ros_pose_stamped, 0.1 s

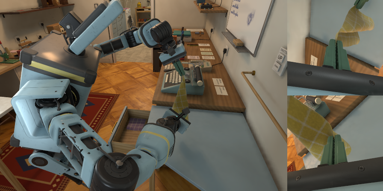R 574 -144 938, 66 69 -31, 63 -72 -29, 2. L 576 -57 1120, 45 -20 -87, -81 31 -49, 2. Base. Camera 312 -733 1459, 10 83 -55, 99 -14 -4
right_pose: {position: {x: 0.5740, y: -0.1442, z: 0.9377}, orientation: {x: -0.782, y: -0.202, z: -0.500, w: 0.312}}
right_gripper: {position: 0.0017}
left_pose: {position: {x: 0.5761, y: -0.0568, z: 1.1196}, orientation: {x: -0.545, y: 0.799, z: -0.215, w: 0.136}}
left_gripper: {position: 0.0017}
base: {forward: 0.0000, left: 0.0000, turn_left: 0.000}

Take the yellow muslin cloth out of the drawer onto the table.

right_pose: {position: {x: 0.5675, y: -0.1457, z: 0.9429}, orientation: {x: -0.803, y: -0.178, z: -0.503, w: 0.265}}
right_gripper: {position: 0.0000}
left_pose: {position: {x: 0.5762, y: -0.0547, z: 1.1191}, orientation: {x: -0.539, y: 0.805, z: -0.212, w: 0.129}}
left_gripper: {position: 0.0000}
